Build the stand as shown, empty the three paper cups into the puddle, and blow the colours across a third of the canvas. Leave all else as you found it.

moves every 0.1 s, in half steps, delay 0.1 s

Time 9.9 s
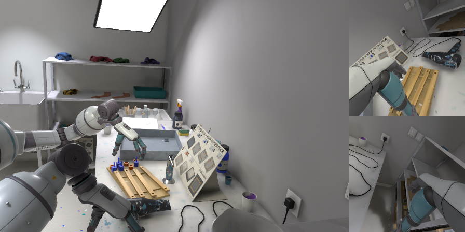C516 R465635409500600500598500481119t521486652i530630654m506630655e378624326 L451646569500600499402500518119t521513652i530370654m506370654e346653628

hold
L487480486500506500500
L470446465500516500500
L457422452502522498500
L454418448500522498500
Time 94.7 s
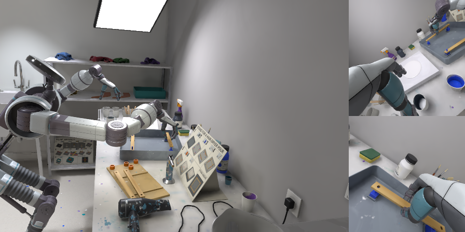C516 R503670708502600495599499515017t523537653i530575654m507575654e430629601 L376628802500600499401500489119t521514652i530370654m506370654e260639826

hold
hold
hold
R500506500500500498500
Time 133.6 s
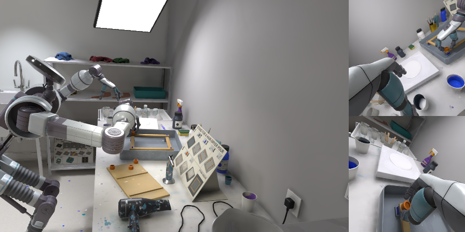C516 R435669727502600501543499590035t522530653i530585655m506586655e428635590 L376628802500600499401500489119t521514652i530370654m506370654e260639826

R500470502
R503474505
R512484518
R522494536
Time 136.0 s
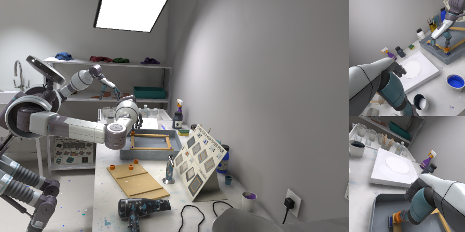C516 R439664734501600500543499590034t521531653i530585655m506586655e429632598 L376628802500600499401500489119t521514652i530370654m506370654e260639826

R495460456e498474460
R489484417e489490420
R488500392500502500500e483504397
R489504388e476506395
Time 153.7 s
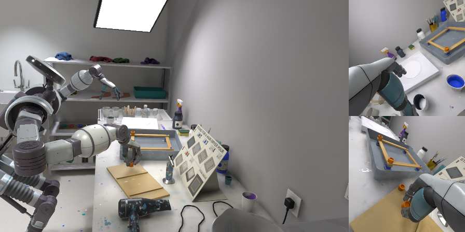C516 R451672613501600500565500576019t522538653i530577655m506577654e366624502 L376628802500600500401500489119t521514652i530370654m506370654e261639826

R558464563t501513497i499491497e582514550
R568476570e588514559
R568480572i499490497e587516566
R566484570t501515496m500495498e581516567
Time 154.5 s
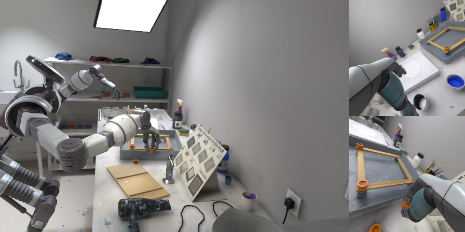C516 R478662642500600499565501576019t521538653i530577655m506577654e401629529 L376628802500600500401500489119t521514652i530370654m506370654e260639826

R568482572
R566482570e555494576
R566482570e551488577
R568480570
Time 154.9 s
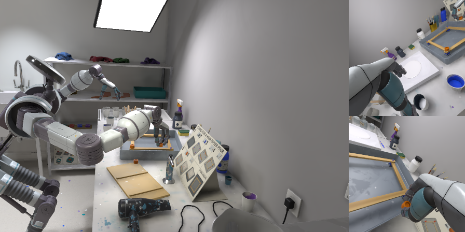C516 R493658658500600500565501576019t521538653i530577655m506577654e413628547 L376628802500600500401500489119t521514652i530370654m506370654e260639826

R568482572
R563486568
R544508546
R523528522
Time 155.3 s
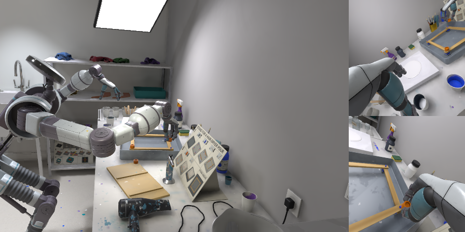C516 R505655671499600499564501576019t521538653i530577655m506577654e421627561 L376628802500600500401500489119t521514652i530370654m506370654e260639826

R509526504
R502510500
hold
hold
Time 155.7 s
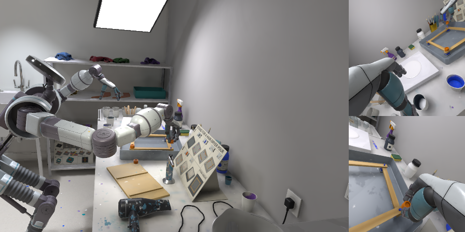C516 R507659672500600499565500576019t521538653i530577655m506577654e422629565 L376628802500600500401500489119t521514652i530370654m506370654e261639826

R498522500502500500500e499504496
R498540500
R500538498502500502500
R500522500
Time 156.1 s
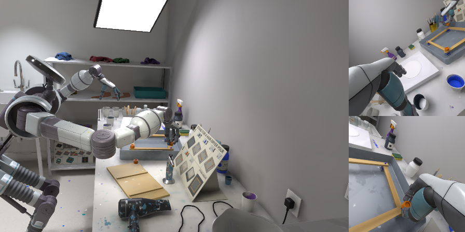C516 R506664672500600500565500576019t521538653i530577655m506577654e421630564 L376628802500600499401500489119t521514652i530370654m506370654e260639826

R500514500
R500514500
R500512500
R500512500
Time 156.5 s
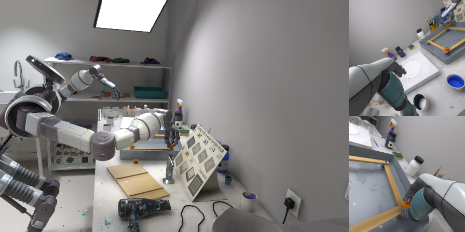C516 R506668672500600501565499576019t521538653i530577655m506577654e421633564 L376628802500600499401500489119t521514652i530370654m506370654e260639826

R500508500
hold
hold
Rt500507498i500495498m500498499
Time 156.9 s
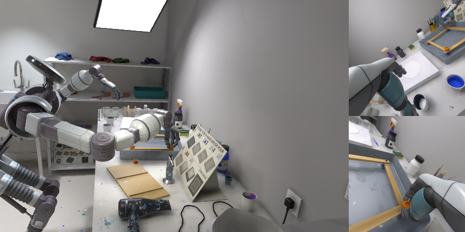C516 R506669672500600501565499576019t521538653i530577655m506577654e421633564 L376628802500600499401500489119t521514652i530370654m506370654e260639826

Rt500499500i500499500m500499500
Ri500501500m500501500
Ri500501500
Rt500500499i500501500m500502500
Rt500499500i500501500
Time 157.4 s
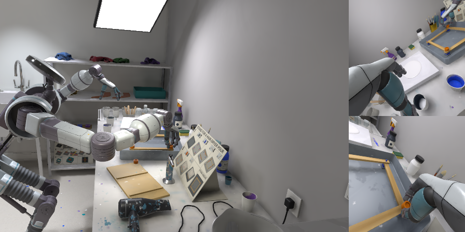C516 R506669672500600501565499576022t521536653i530578655m506578654e421633564 L376628802500600499401500489119t521514652i530370654m506370654e260639826

Rt500495500i500505500m500505500
Rt500493500i500509500m500506500
Rt500496500i500506500
hold
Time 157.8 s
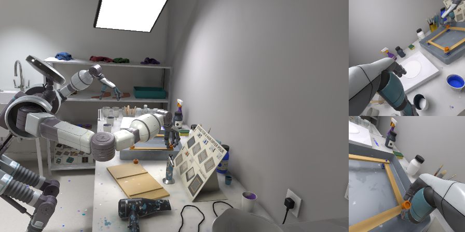C516 R506669672500600501565499576033t521531653i530585655m506583654e421633564 L376628802500600499401500489119t521514652i530370654m506370654e260639826

hold
Ri500499500
R500492500
R500478500
R502470502
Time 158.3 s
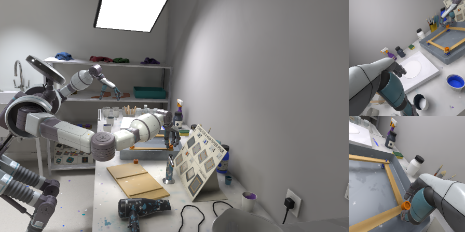C516 R506667672500600501565499576034t521530653i530585655m506585654e421633564 L376628802500600499401500489119t521514652i530370654m506370654e260639826

R505472505
R515482515
R529492531e517488541
R531502532e514490540
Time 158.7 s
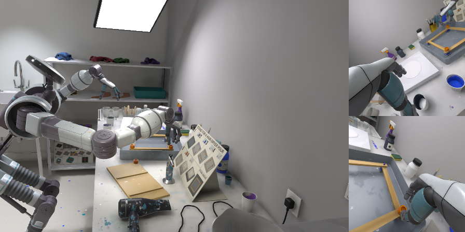C516 R509663674500600501565499576034t521530653i530585655m506585654e422631566 L376628802500600500401500489119t521514652i530370654m506370654e260639826

R516506519
R505514503
R499522496
R500534498
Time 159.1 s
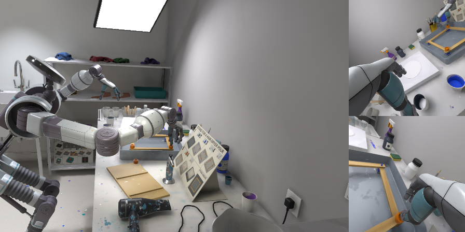C516 R512665678500600501565500576034t521530653i530585655m506585654e424630572 L376628802500600499401500489119t521514652i530370654m506370654e260639826

R500542500
R500542502t500501500
R502542502
R504532501t502500501
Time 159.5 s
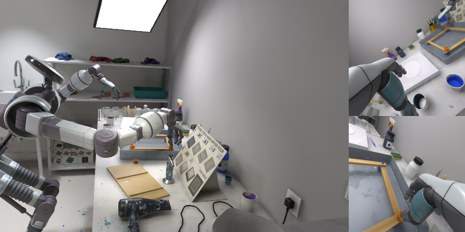C516 R511667678500600501565500576034t519531653i530585655m506585654e424632572 L375628802501600500401501489119t521514652i530370654m506370654e261639826

R504512499t503500501
R504494499
R502480500t503500501
R500474500
